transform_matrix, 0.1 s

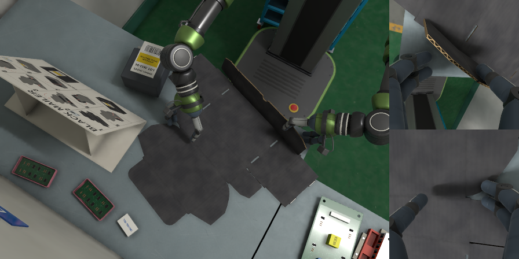R 692 -162 829, 40 6 -91, -22 -96 -16, 73, tips 0 -45 145, 12 44 147, -12 45 146. L 526 139 848, 12 -41 -91, 23 -88 42, 59, tips 0 39 145, 12 -38 147, -12 -38 147. Base. Camera 964 34 1812, -28 -16 -95, -52 85 1
right matrix: 0.887 -0.223 0.405 0.692 -0.269 -0.961 0.059 -0.162 0.376 -0.162 -0.913 0.829; gripper: 0.073; thumb: 0.000 -0.045 0.145; index: 0.012 0.044 0.147; middle: -0.012 0.045 0.146
left matrix: 0.965 0.234 0.117 0.526 0.262 -0.875 -0.407 0.139 0.007 0.424 -0.906 0.848; gripper: 0.059; thumb: 0.000 0.039 0.145; index: 0.012 -0.038 0.147; middle: -0.012 -0.038 0.147
base: 0.000 0.000 0.000

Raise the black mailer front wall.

right matrix: 0.912 -0.113 0.395 0.684 -0.167 -0.980 0.105 -0.140 0.375 -0.162 -0.913 0.828; gripper: 0.072; thumb: 0.000 -0.046 0.146; middle: -0.012 0.042 0.146
left matrix: 0.929 0.332 0.162 0.487 0.369 -0.843 -0.391 0.140 0.006 0.423 -0.906 0.848; gripper: 0.060
